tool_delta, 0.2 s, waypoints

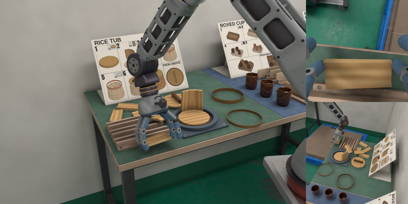R -1 513 777, 18 93 -33, -87 -1 -50, 106, tips 18 -61 147, 18 61 146, -18 57 146, -18 -55 147. Camera 562, -2 44 90, 100 5 0

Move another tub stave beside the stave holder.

R501501501501500497499t500499500i500500500m500486501r500516501
